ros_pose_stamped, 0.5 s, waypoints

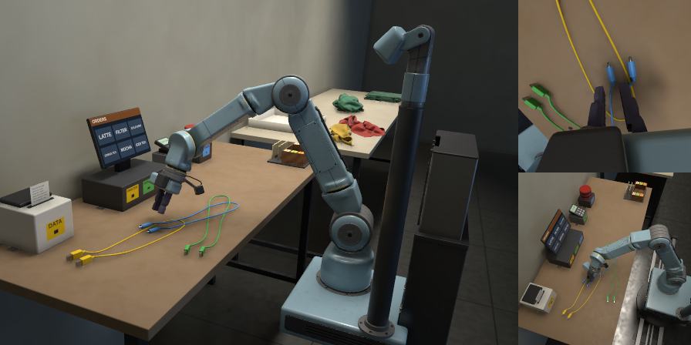R 562 195 71, 17 40 -90, 91 -41 -1, 20. Base. Camera -123 1208 583, 35 -89 -31, -92 -38 6
pose: {position: {x: 0.5617, y: 0.1954, z: 0.0709}, orientation: {x: -0.819, y: -0.529, z: -0.185, w: 0.124}}
gripper: {position: 0.0196}
base: {forward: 0.0000, left: 0.0000, turn_left: 0.000}

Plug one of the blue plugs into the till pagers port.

pose: {position: {x: 0.5669, y: 0.2053, z: 0.0211}, orientation: {x: -0.805, y: -0.548, z: -0.187, w: 0.129}}
